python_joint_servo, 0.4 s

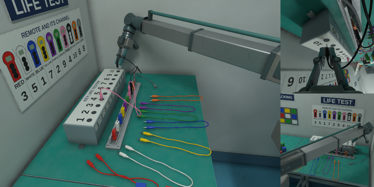R joints -53 94 266 266 35 -98 -93, 533 848 145, -51 27 -81, -50 -87 3, 11. Torso joints 579. Base. Camera -385 571 538, 83 15 -53, 16 -99 -4
arm.servo_j([-0.919, 1.633, 0.266, 0.266, 0.616, -1.719, -1.625])
arm.gripper.move(0.011)
torso.move(0.579)
base.move(0.000, 0.000, 0.000)

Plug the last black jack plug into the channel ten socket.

arm.servo_j([-0.919, 1.628, 0.265, 0.265, 0.612, -1.714, -1.627])
arm.gripper.move(0.000)
